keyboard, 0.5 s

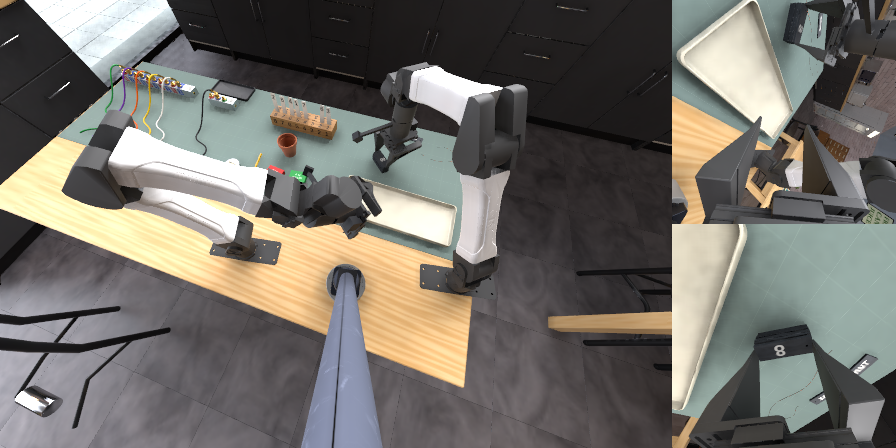R 153 582 507, 6 100 3, -41 0 91, 69. L 65 481 304, 72 58 39, 51 -82 27, 56. Camera 622, 0 91 41, 100 0 0

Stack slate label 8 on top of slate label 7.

R> f6 z6
